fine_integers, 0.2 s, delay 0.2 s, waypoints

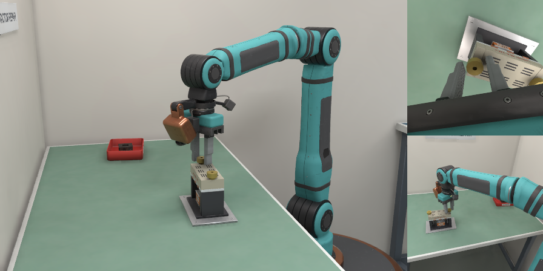R 492 343 980, 1 0 -100, -60 80 0, 34. Camera 649 1530 1359, -13 -96 -26, -99 14 0
49163,34269,97951,-9987,29720,-31,3448

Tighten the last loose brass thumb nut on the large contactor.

49148,34260,98003,-5931,30858,61,0
